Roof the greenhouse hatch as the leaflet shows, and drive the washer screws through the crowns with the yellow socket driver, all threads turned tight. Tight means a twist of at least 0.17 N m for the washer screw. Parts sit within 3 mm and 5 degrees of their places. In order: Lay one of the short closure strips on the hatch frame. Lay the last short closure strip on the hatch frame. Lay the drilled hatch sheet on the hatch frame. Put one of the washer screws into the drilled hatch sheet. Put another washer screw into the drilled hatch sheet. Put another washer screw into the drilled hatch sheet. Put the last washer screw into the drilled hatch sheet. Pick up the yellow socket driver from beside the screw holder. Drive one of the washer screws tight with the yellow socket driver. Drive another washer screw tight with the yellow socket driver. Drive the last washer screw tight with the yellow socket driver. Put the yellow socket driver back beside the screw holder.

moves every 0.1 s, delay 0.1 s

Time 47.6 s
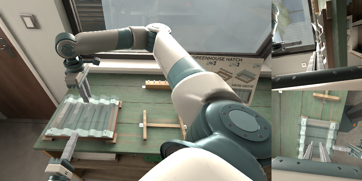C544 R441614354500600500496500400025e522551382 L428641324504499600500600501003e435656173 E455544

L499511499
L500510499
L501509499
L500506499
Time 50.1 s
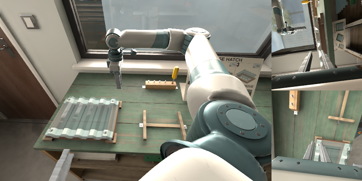C544 R478621387500600499496499400025e563555381 L426644302504500600500600500040e427648150 E455544

R549510543e535500489
R549509543e532498489
R549509542
R549509542
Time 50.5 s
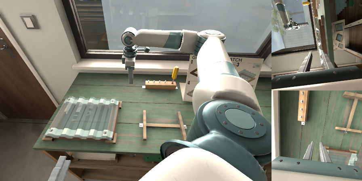C544 R494625402500600499496499400025e576555377 L426643297504500600500600500040e426645144 E455544

R549511541
R548513540
R545515538
R536518531
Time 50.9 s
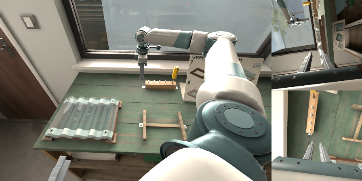C544 R511629417500600499496499400025e584556373 L426643297504500600500600500040e426645144 E455544

R526520522
R514522512
R506521505
R502514500
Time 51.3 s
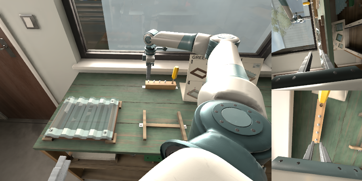C544 R521636426500600499496499400025e586557372 L426643297504500600500600500040e426645144 E455544

hold
hold
hold
hold
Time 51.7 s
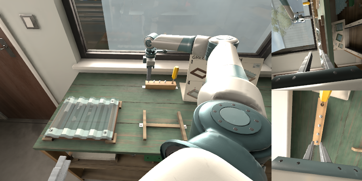C544 R522640426500600500496500400025e586558372 L426643297504500600500600500040e426645144 E455544

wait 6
R499498498
hold
hold
hold
R500506499
R501513499
R502518499
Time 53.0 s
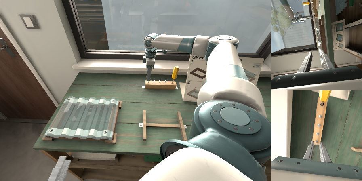C544 R521639426500600500496500400025e586558372 L426643297504500600500600500040e426645144 E455544

R502518499e496502502
R501512499
hold
hold
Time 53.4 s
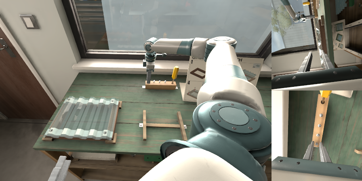C544 R522646426500600500496500400025e585560372 L426643297504500600500600500040e426645144 E455544

hold
R500498499500500500476
hold
hold
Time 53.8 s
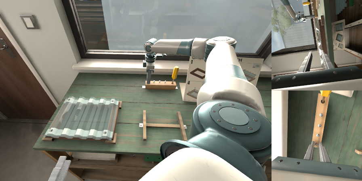C544 R522647426500600500496500400012e585560372 L426643297504500600500600500040e425645144 E455544

hold
R500497498
R500492498
R500486499
R500480499
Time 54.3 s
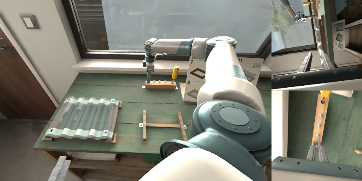C544 R522646426500600500496500400011e585560372 L426643297504500600500600500040e425645144 E455544

R500477499
R501478498
R500481498
R500487499
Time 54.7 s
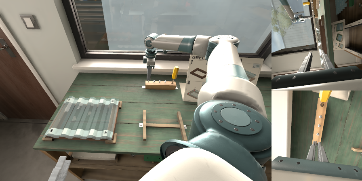C544 R522640426500600500496500400011e586558372 L426643297504500600500600500040e425645144 E455544

hold
hold
hold
R496492495
R490485490
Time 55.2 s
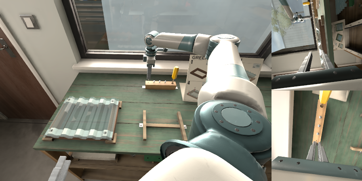C544 R522637426500600500496500400011e587557372 L426643297504500600500600500040e425645144 E455544

R477481481
R465482473
R453486465
R447489461e474498512
